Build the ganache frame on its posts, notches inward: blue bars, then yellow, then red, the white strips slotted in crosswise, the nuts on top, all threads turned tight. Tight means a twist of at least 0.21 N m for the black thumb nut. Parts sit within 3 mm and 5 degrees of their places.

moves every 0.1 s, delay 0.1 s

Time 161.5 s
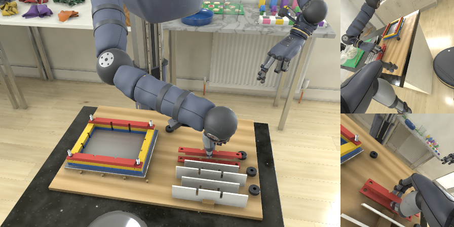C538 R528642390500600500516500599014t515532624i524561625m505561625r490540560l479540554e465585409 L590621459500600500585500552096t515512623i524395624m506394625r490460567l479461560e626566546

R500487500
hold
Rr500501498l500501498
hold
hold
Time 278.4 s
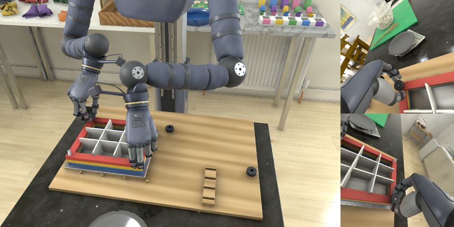C538 R436638426501600499449500414019t514528624i523562625m506563624r490543556l478542551e404617510 L478638379500600500484500599030t516476625i524430626m507431625r490459566l479460559e547606436

hold
R498499499501497501500t502521493i499490497m500492497 L500500500500501500500t499494499i500506499m500504500
R498499499501493501500t500507498i500497499m500497499 L500500500500502500500t499493499m500505500
R498499499500480501500t500499500i500501500m500501500 L500500500500503500500t500494500i500506500
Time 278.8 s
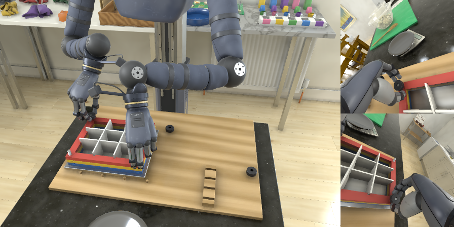C538 R436638426501600500450500413019t515528624i524563625m506563625r490543556l478542551e403617510 L478638379500600500485500599025t515474624i524433625m507433625r490459566l479460559e547606436

R498499499500465501500t499498500i499502500m500502500 L499500500500503500500t500501500i500504500m499500500
R499500499500452501500t499498500i499504500m500504500 L499500500500505500500t500499499i500499500m500501499
R499501500500445500500t499498500i500504500m500504500 L499500500500509500500t501488497i499503499m500506498r500500499l500500499
R499501501500442500500i500503500 L500501500500521500500t502478493i499508497m500511496r500500497l500500497
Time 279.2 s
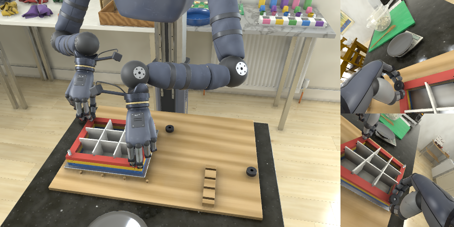C538 R435638426499600500501500400026t515524624i523566625m506566625r490543556l478542551e386608513 L478638379500600500491500600023t515473624i524436625m506434625r490459566l479460559e550605436

R500500501500442500500i500502500r500500501 L500501500500534500500t502476492i498511496m499513495e533486495
R501500500500443500500r500497503l500500503 L500500500500546500500t501479493i499508497m499510496r500500497
R501500499501444499500i500501500m500501501r500498506l501498505e475459467 L500500500501553500500t501476492i498509497m499512495r500500497l501499498
R500501499501448499500t500501500r500499504l501497505e484462463 L500500499501552501500t501474490i499510497m500513495l501499498
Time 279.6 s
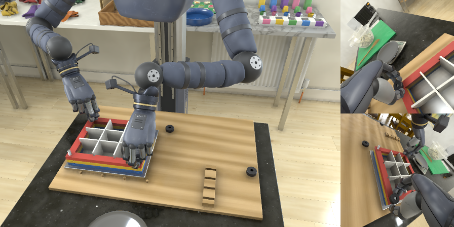C538 R436638427499600500575501434029t515524624i523568625m506568625r490541558l478542552e372593504 L478638379501600500544500590018t516470624i523438624m506435625r490459563l479460556e564597433

R497500499500452499500r500500503l501498504 L500501499500549501500r500500497l501499498
R498500500500454499500r500500502l500500503 L500500499500548501500t500474490l500500498
R499500499500455499500r500500502l500500502 L499500499500547501500t499474490r500499497l500500498e502470478
R499501499501456500500r500500502l500500502 L499501498500546501500e493472476
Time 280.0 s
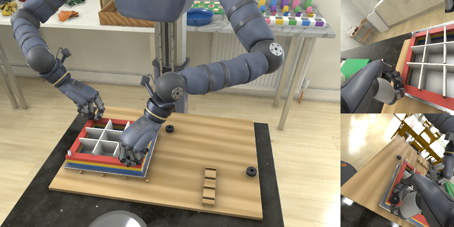C538 R435638427500600499600500498029t515524624i523569626m506569626r490540562l479540558e374586490 L478638379501600500592499538018t517470624i524439624m506436625r490459560l479459554e569586425

R499500499500455500500r500500502 L499501498501546501500t498473490r500499497l500499498
R499500499500454500500r500500502 L498500498501548501500
R499500499500455501500r500500502 L497501499500551500500
R499501499500460501500 L497501499500555500500r500499499
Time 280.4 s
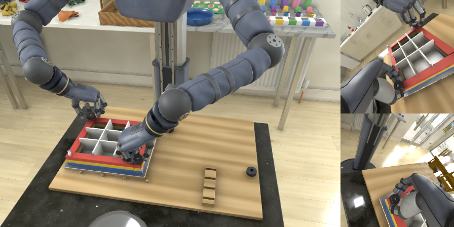C538 R436638427501600499580500560029t515525624i523569626m506569626r490540565l478539559e384582476 L479638379500600500596500471018t517470624i524439624m506436625r490458557l478459551e558581418

R499501499500471500500 L496501499501559500500
R499501499501486500500 L495501500501560500500
L495501500500555500500t497474490
R498500500500500500500 L495501501500546500500
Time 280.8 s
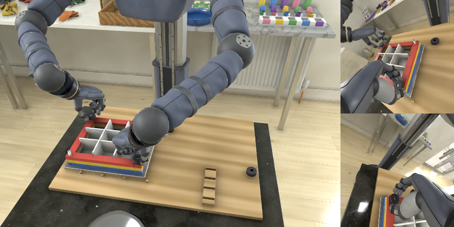C538 R436638426500600500554500584029t515525624i523569626m506569626r490540566l479539559e389581470 L479638379500600500543500410018t518470624i524439625m506436625r490458556l478458551e533576412

L495500501501532500500
L494500502501516499500t495474489
hold
hold
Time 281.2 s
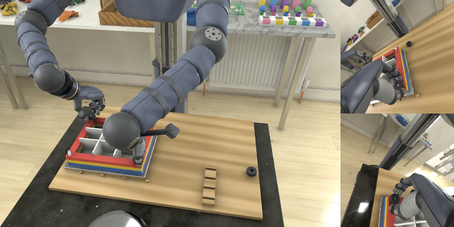C538 R436638426500600500555500584029t515525624i523569626m506569626r490540566l479539559e388581471 L479638379500600500506500400018t518470624i524439625m506436625r490458556l478458551e524573412

hold
hold
L494500502
R497501501
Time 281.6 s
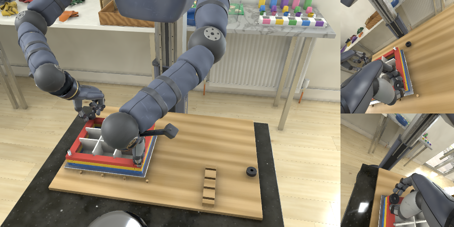C538 R436638426500600500555500584029t515525624i523569626m506569626r490540566l479539559e388581471 L479638379501600500506500400018t517470624i524439625m506436625r490458556l478458551e524573412

hold
Lt495474490
R498500500
hold
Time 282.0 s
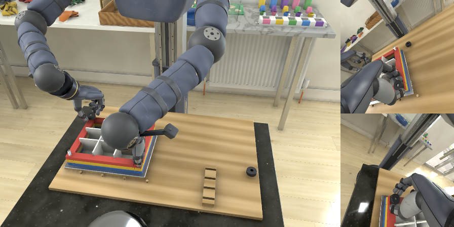C538 R435638427500600500555500584029t515525624i523569626m506569626r490540566l479539559e388581471 L479638379501600500506500400018t517470624i524439625m506436625r490458556l478458551e524573412

Rt500503500i501497500m500497500 Lt496478492i498508497m500511496
Rt500505500i501495500m500494500 L494501502500499501500t498491497i499503499m500505498
R498500500500501500500t500505500i500495500 L494501502500496501500t500501500i500499500m500499500
R499500500500502500500t501500500i500494500m500494500 L494501502500484500500t500502500i500498500m500498500e516502500
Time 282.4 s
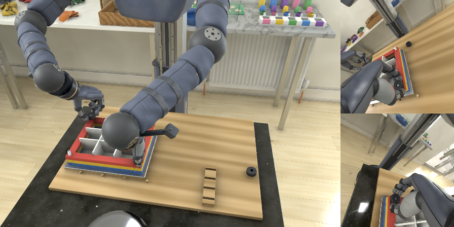C538 R435638427500600500555500583023t515527625i524565626m506565626r490540566l479539559e388581471 L479638379500600500509500400020t517472624i524438625m506435625r490458556l478458551e525573412

R499501500500503500500t501503499i499498499m500497498 L495501502500469500500t499502500i500497500m500497500
R499501500500505500500t502515496i499493498m500492497r500500498l500500499 L498500501500455500500t499501500i500498500m500497500
R499500500500508500500t502525492i498490496m500488494r500500497l500500497e494499504 L500500500500445500500i500498500
R499500500500519500500t503529489i498487495m499485493l501500497 L502500500500440500500
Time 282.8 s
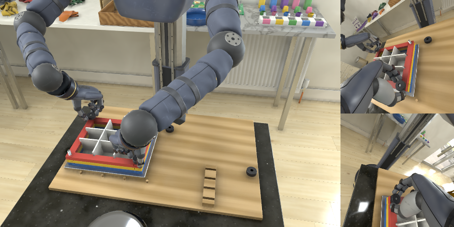C538 R435638427500600500561500579020t515529624i524563625m506565626r490540564l478540558e387581472 L477639379501600499564499423028t516476624i525434625m506432625r490458556l478458551e543578413

R499500500500532500500t502525491i498488496m499486494r500500497 L502499501500440501500t501498499
R499500500499540500500t503526490i498487496m499484493r500500497l501501498 L500498501500444501500e552505519
R499500500499542500500t502526490l500501498 L499499501500449501500
R499500499500542499500t502523492i498489497m500486494r500500497l500500498 L499500500500453501500e528508517
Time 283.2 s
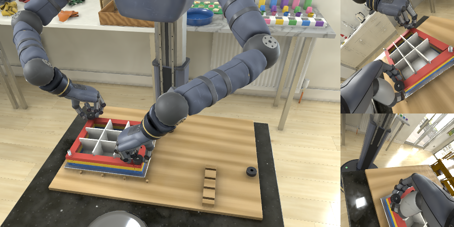C538 R435638427500600500593500537018t515530624i524563625m506565626r490540561l479540555e378584483 L478638379501600500600499495028t517476624i525434625m506432625r490458556l478458551e565581421

R499500499500543499500t502525491i498488496m500484494l500500498 L499501501500455501500e516524523
R499499499500543500500t502526490m500484493r500501497l500501498e480503532 L499500500500454500500e502538530
R498500499499544500500l500501498 L499500499500452500500e491541530
R498500499499546500500l500501498e490510533 L501500498500449499500
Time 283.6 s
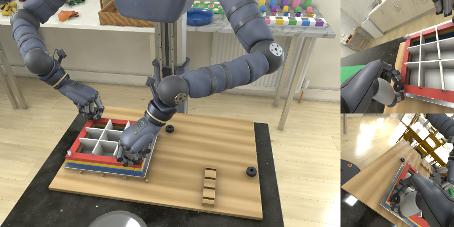C538 R435638427500600500597500475019t516530624i525563625m507565626r490541558l478541552e370587497 L478638379500600501581500558027t517475623i525434625m506432625r490458556l478458551e567594432

R499499499500549500500r500501499e505528537 L501500499500446499500t499500500i500499500r500501504l500501503
R498499498500551500500e520541537 L500500499499444499500t499501501i499498500m500499500
R497500498500553500500 L499500499499446499500r500503505l501503504
R497500498500555501500t501526490m498484493r499501499e530534521 L499500499500454499500t499500501i499498501r500501505l501501504
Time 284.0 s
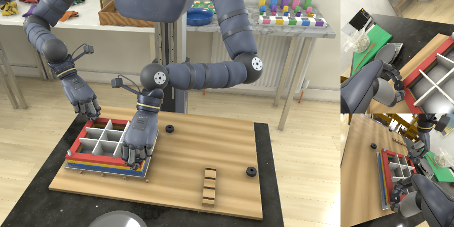C538 R435638427501600501555500416019t516530624i525563625m507565626r490542557l478541551e376600511 L478638379499600500516500599029t516476624i524432625m506431625r490459560l478460554e554606438

R497499498500556501500 L500501499500465499500r500501505l500501504
R496499498500557501500 L500501500500481498500t499500500r500499503
R496499498500554501500 Lr500500502l500500502
R495499498500546501500 L499500500
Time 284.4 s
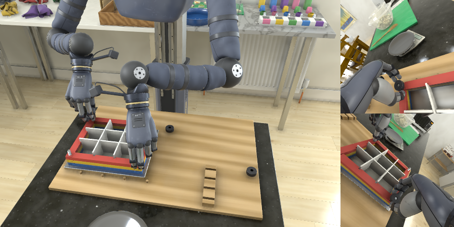C538 R436638427502600500478500402019t517529624i525563625m506564625r490542556l478542551e395614514 L478638379500600500484500599029t515476624i523431626m506431625r490460565l478461558e545608439

R495499499500535501500
R495499499500519502500
Rt498527490m500487494r500501499
R496499499
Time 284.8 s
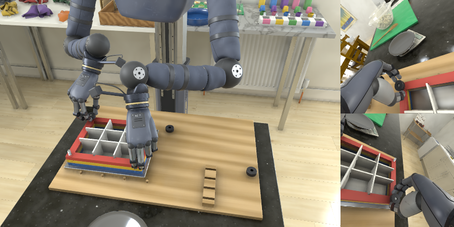C538 R436638426501600499448500415019t517529624i525562625m506563625r490543556l478542551e405618511 L479638379500600500484500599030t515476624i523431626m506431625r490460566l478461559e545608439

hold
hold
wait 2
L498501501
Rt497528489
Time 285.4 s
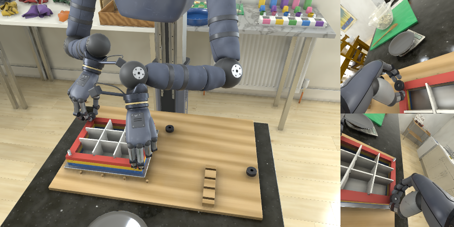C538 R436638426501600499448500415019t517528624i525562625m507563625r490543556l478542551e405618511 L478638379500600500484500599030t515476624i523431626m506431625r490460566l478461559e545608439

hold
hold
R496499500500497501500t497519494i498493497m499492496 Lt500495500i500506500m500504500
R496499500500492501500t499504499i500498499m500498499 L499500500500501500500
R496499500501479501500t500499500i500501500m500501500 L499499500500503500500t500495500i500507499m500504500
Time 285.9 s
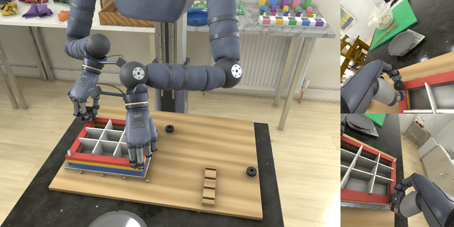C538 R436638426500600499452499412020t517527625i525562625m506563625r490543556l478542551e404617512 L478638379500600500485500599024t515473624i523435626m506434625r490460566l478461559e545608439

R496499500501465501500t500498500i500502500m500502500e460484506 L499499500500503500500t500501500m500505500
R497500500500453500500t499498500i500503500m500504500e449476506 L498500500500505500500t501490497i499506498m500504498
R499501501500445500500t499497499i500505500m500505500r500499501l500500501 L498500501500509500500t502479493i499510497m500508496r500500497l501500498
R501500501500442500500t498498499i499505500r500498504l500500503 L499500501500522500500t503470489i498513496m499511495
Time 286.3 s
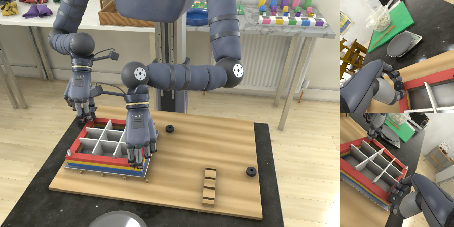C538 R434638426500600500511500401027t517524625i525566625m506567625r490543556l478542551e386609514 L478638379500600500493500600020t515471624i524437625m506435625r490460565l479461559e547608439

R502500501500442500500t498500500l500499503 L499499500500535500500t502473490i498513496m499512495r500500497l501499497
R501500501500443500500r500499507l501498505 L500499500501546501500m499513495r500500497
R500500500500444499500r500499505l500499503 L499500500501552501500l500500498
R500500499501447499500i500499500r500500504l500500503e497482469 L499499500500553501500t502474490r500500497l500500498
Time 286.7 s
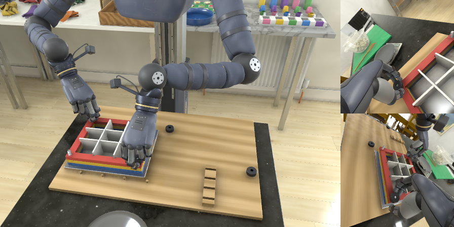C538 R435638427499600500580501441030t515524625i524570625m506569625r490541563l478540556e373595506 L478638379501600501553499585018t515470624i523439625m505436625r490460561l479460556e562601436

R500500500501449499500r500500502l500500502 L499499499500551501500t502473490r500500497l500500498
R500500500500451499500r500500502 L498500499500549501500
R500500500500453499500 L497499499500548501500r500499498l500499498e501471475
R500500500500454500500l501500501 L497499499500548501500e493470472
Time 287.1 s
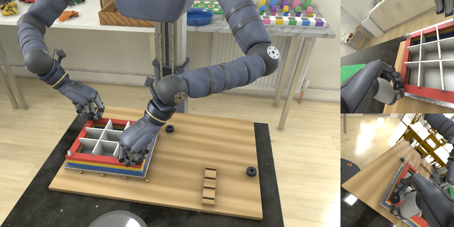C538 R435638427500600500600500508030t515524625i524569625m506569625r490540565l478540558e377591491 L478638380501600500596499528018t516471624i523440625m505437624r491460558l479460553e567590427

R499500499500453500500r500500501 L497500498501549501500
R498500499500452500500 L496499499501550501500t500472489r499499498l500499498
R499500500500455500500l500499501 L495499499500554501500
R499501500500462501500 L494500500500558501500t497472489m501509496r499499499
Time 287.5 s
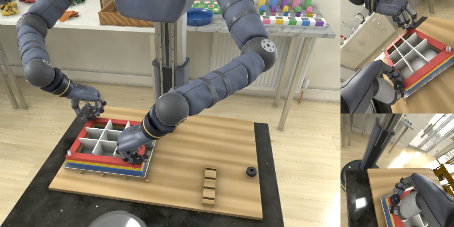C538 R435638427501600499572500570030t515524625i524569625m506569625r490540566l479540559e386586476 L478638379501600500590499456018t519471624i523440625m505438624r490459556l478458551e555584418

R498501500500475501500 L493500500500559500500
L492499500500559500500t496472489r500498500
L491499501501553500500
R497501500500500500500 L491499502501543500500
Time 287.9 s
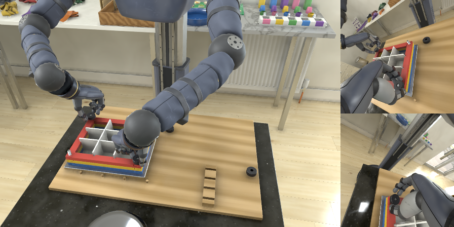C538 R435638427500600500555500584030t515524625i524569625m506569625r490540566l478539560e389584472 L479639379500600500530500405018t519471624i524439625m506437624r490457556l478458551e531577412

L491499502500527500500t499472489i498513495
L491499502500512500500
hold
hold
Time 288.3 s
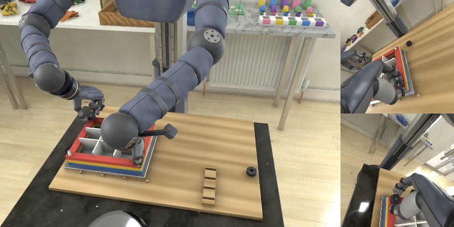C538 R435638427500600500554500584030t515524625i524569625m506569625r490540566l478539560e389584472 L478638379500600500506500400017t522470624i525438625m506437624r490457556l478458551e523574412

R498500500500501499500t500502500i500499500m500498500 L492499503500499500500t497476491i497513495
R498500500500502499500t500506500i500496500m500495500 L492499503500494500500t498489497i498506498m500504498
R498500500500502500500 L493499502500480501500t500501500i500499500m500499500e519504499
R499500501500503500500t500505500i500496500m500495500 L494499502500466501500t499502500i500498500m500498500
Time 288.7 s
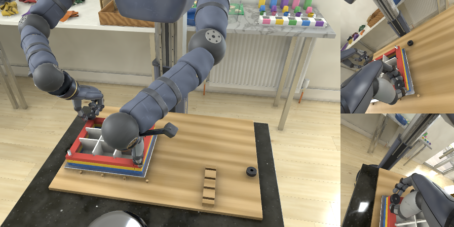C538 R435638427500600500556500583023t515527625i524566625m506566626r490540566l478539560e389584473 L478638379500600500519500402019t524472624i525437625m506438624r490457556l478458551e527575412

R499500501500505500500t500500499i500496500m500500499 L496500502500453500500t498502500i500497500m500496501
R499500500500509500500i500496500m500500499 L499500501501444500500t498501500i500497500m500495501
R499501500500521500500t500502499i499500500m500498499 L501499501501440500500i500497500m500497500e564518518
R499500500500534500500t501513497i499496498m500492498r500500498l501500499 L502500502500440500500t500498499
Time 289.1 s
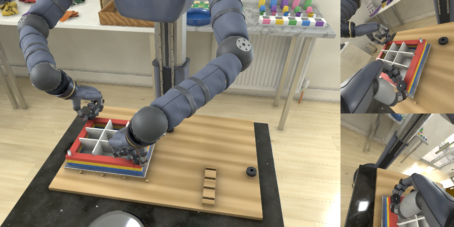C538 R435638427500600500569500572023t515528624i524564626m507567625r490540566l478539560e387586476 L477638379501600500582499442030t521478625i525433625m506433625r490457556l478458551e549582416

R499500500500542500500t502523494i498490497m499487496r500500497l501500497 L501499502500443501500t501497499
R498500500500545499500t503529490i498486495m499484494e476509535 L500499502500447501500t501497499
R499500500499547499500t502519494i498490497m499488496r500500497l501501497 L499500501500449501500e523522527
R499500500499548500500t502519493i498489496m500487495r500500497l501501497 L499500501500449501500e504542536
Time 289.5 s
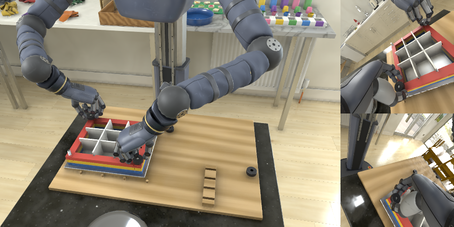C538 R435638427500600500599500516019t515531624i524564625m506566626r490540563l479539557e378590489 L477638379500600500598500518028t522476624i525433625m506433624r490457556l478458551e566588426

R499500499500549500500t503523491i498487496m500485494 L501500500500447500500e492545536
R498500499500550499500t503526490i498485495m499484493r500500497l500500498 L502501498500446499500t498500500i500498500r500501502l500501501
R498500499500550499500m499484493l500500498e496514536 L501501498500445499500t496501501i499498500m500499501r500502503l500501503
R498500498500551500500t502526490r500501497l500500498e510525534 L501501498500443499500t495501501r500501503l500501503
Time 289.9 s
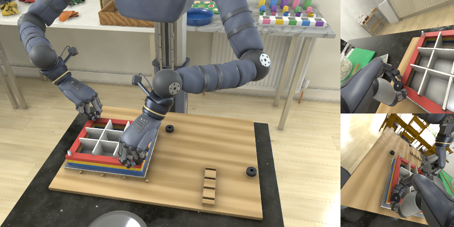C538 R435638427500600501584500446018t516531624i525564625m506566626r490540560l479540554e373594505 L478638379499600501557500582028t521475624i525431625m506433624r490458558l478459552e561603438

R498500498500553500500r500501497l500501498 L501500499500444499500t495500501m500499501r500503504l501501505
R498500498499555500500 L501500500500452499500m500499500r500501506
R497500498500556501500 L500501500500462499500r500501505
R496500497500557501500t501526490i497486495r500501499l500501499 L500502500500478498500l500500502
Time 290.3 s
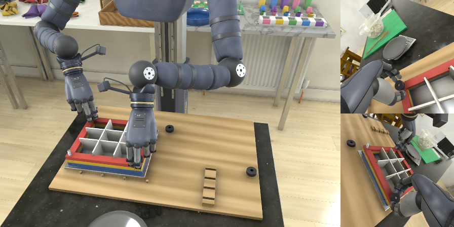C538 R435638427501600500522500402018t517531624i525564625m506565625r490541557l479541552e384607514 L478637379498600500491500600029t516475625i524431625m506431625r490460564l479460557e545611443

R496499497500555501500 Lr500500502l500500502
R496499498500548501500t499527489m499487494
R495499498500538501500m499488495r499501499
R495499498500522501500 Ll500500501
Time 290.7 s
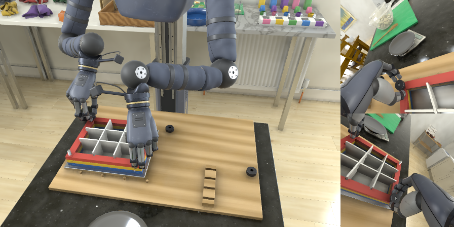C538 R435638427501600499454500411018t517529624i524563625m506563625r490542556l478542551e403617513 L479638379500600500484500599029t516475625i524431625m506431625r490460566l478460559e542611443

hold
hold
Lt499500499l501501501
Rt498522493i498491498m500492497 Lt499494499i500504500m500504500
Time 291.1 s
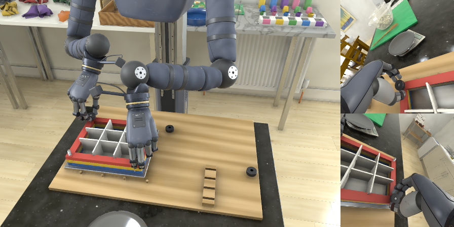C538 R435638427501600499448500414018t517529624i524563625m505562625r490542556l478542551e405618512 L479638379500600500485500599029t516475625i524431625m506431625r490460566l478461559e542611443

R496499499501498501500t499508498i499497499m500497499 Lt499494500i500505500m500505500
R495499499501493501500t500499500i500501500m500501500 L499500500500501500500t500496500
R496500499500480501500t500498500i500502500m500502500 L499500500500502500500t500502500i500505500m500505500
R497501499500466501500t499498500i500504500m500504500 L499501500500503500500t501494498i499502499m500502499l500500499
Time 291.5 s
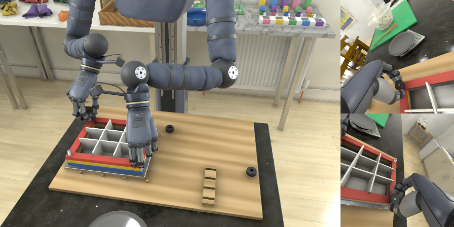C538 R435638426500600499460500408023t519525625i524564625m505563625r490542556l478542551e402617513 L479638379500600500486500599023t515473625i524435626m506435625r490460566l479461560e543611443

R499501500500453501500t499498499i500504500m500505500 L498501500500505500500t501482495i498507498m500506497r500500498l500500498
R500501501500445500500t499499499 L498500501500510500500t503472490i498511496m499510495r500500497l501500497
R501501501501442500500i500501500 L499500500500522500500t503471490i498513496m499512495
R501500500501442500500t498500500i500501500r500500503l500499504 L499501499500535500500m499513495r500500497l501500497
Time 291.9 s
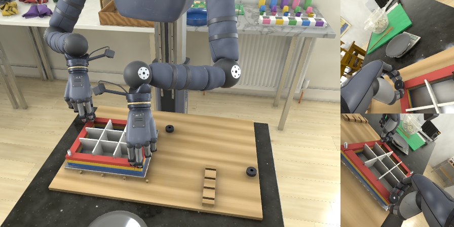C538 R434638426499600500532500405029t518523624i524568625m505568625r490542556l478542551e382606514 L478638379500600500503500600019t515470624i524436625m506436625r490460563l479461557e548610442

R501500500500443500500r500499504l500499503 L499501500501546500500r500500497
R500500500500444499500r500500503 L498501500501552500500l500500497
R500500500501446499500r500500502l500500502 L498501500500554501500r500500497
R500500500501448499500r500500502 L498501500500552501500
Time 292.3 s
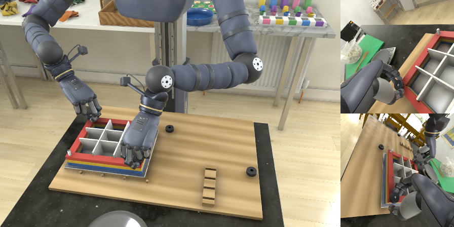C538 R435638426499600500590501457030t516523624i524569625m505568625r490542560l478541554e374594503 L478638379501600500569500573019t514470624i523437625m505437625r490460560l479461554e563601437

R500500500500450499500 L497501501501551501500t503472489r500499497l500499498
R500500500500451499500t500501500m501501500r500500502l501500501 L496501501501550501500e501473474
R500500500501451500500t499501500r500500502l501500502 L496501501501550501500e492471470
R500500500501451500500i499500500r500500502 L496501501501550500500e479478473
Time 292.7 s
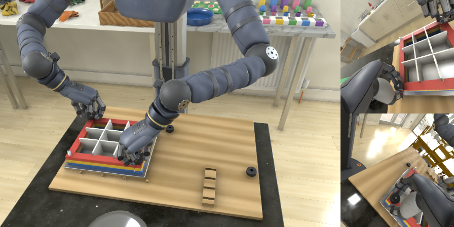C538 R435638427500600499596500528029t516524624i524569625m506569625r490542562l478541556e379589487 L478638379501600500600499508019t514471624i523438625m505438624r490459558l479460552e565590426

R499500500500452500500r500500502l500500502 L496501501501551500500m501510495r499499499l500499499e465487477
R499500500500457500500 L495502502501555500500e453488478
R499500499500464500500 L494502502500558500500
R499500499500478500500r500499501l500499501 L494502503501560500500i499511496m500509496r500499499l500499499
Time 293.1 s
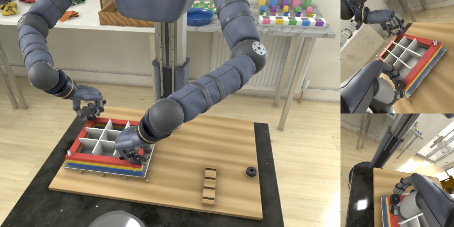C538 R435638426500600500561500579029t515524624i523569625m506569625r490542564l478541558e388584473 L478638379500600499576499435019t516472624i523437625m506438624r490459557l478459551e547583417

R498500500500491500500 L494502503501559500500
Rr500499501l501499501 L494501503501551499500
Rr500499501 L494501503501540499500t499471489m499509497r500499500
L494501504501524499500
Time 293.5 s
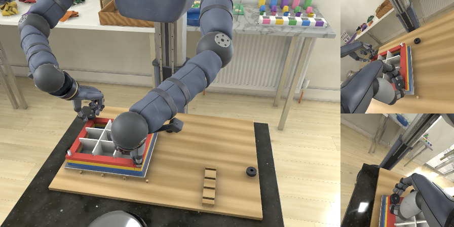C538 R435638426500600500554500584029t515524624i523569625m506569625r490541565l478539559e389584472 L478638379500600500514500401019t518471624i525436625m507438624r490458556l478458551e525575412

hold
hold
hold
R498501501500501500500t500503500i500498500m500497500 L495501504500498500500t497477492i497510497m500507497
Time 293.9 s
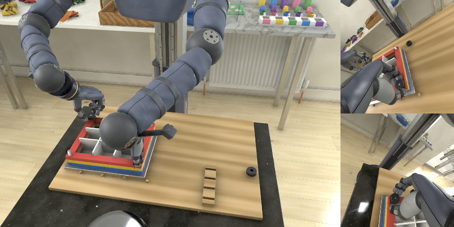C538 R435638426500600500554500584029t515524624i523569625m506569625r490540566l479539559e389584472 L478638379500600500506500400018t518471624i525436625m506439624r490457556l478458551e522575413

R498501501500502500500t500505500i500496500m500496500 L495501504500494500500t499491498i499504499m500503499
R499500500500503500500i500496500m500496500 L495502503500481500500t500501500i500499500m500499500
R499499500500503500500t500504500i500496500m500496500 L495502503501466500500t500502500i501498500m500498500e532512503
R499500500500505500500t500501500i501500500m500499500 L498502502501452500500t500502500i500497500m500496501
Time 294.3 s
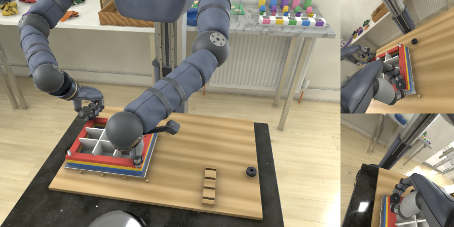C538 R435638426500600500557500582023t515528625i524566625m506566625r490540566l479539559e389584472 L477639379499600499533500405023t518475625i525435625m506438624r490457556l478458551e530578413

R500500500500509500500t501510497i499496499m500495498r500500499l500500499 L501501502501444499500t500501499i500496500m500495500
R500500500500521500500t502520493i498490497m499490496r500500497l500500497e487503513 L503500502501440500500i500498500
R499500501500534500500t503523492i498488496m499488495l501500497 L502499502501440500500i500499500
R499499501500543500500m499488495r500500497 L501498502500442500500
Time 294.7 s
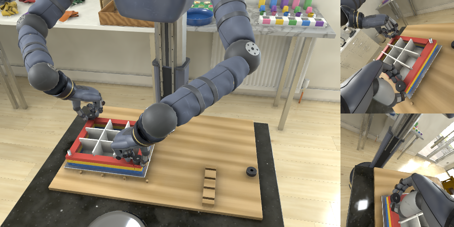C538 R435638426500600500579500561019t515531624i523565625m506565625r490540563l479539557e384586478 L477639379500600500592500461030t517478624i525432625m506433624r490457556l478458551e555586420

R499499501500547499500t502523492i498487496m500487495r500500497l501501498 L500499502500445500500t502498500e539513524
R499499500499548499500l501501498 L499499502500447501500t502497500e521527531
R499499499499548500500t503526490i498486495m500486494r500500497l500500498 L500499501500447501500t501498500e505537535
R499499499500549500500r500501497l500500498 L501500500500446500500
